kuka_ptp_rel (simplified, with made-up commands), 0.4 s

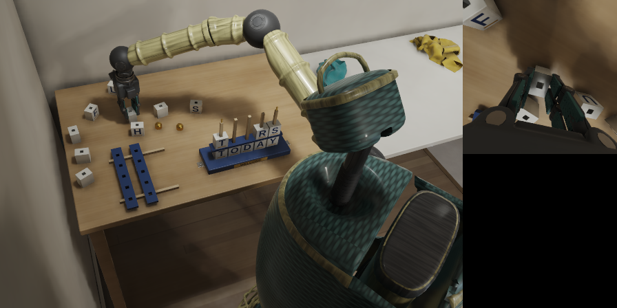R joints 113 22 48 73 -58 -67 57, 917 -154 54, 1 0 -100, -37 -93 -1, 31. Torso joints 589. Base. Camera -58 623 1178, 36 -56 -75, -80 -60 6

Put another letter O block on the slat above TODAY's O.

PTP_REL {A1 1.35, A2 0.18, A3 -0.13, A4 0.50, A5 0.66, A6 -0.74, A7 -0.07}
GRIP(21.5)
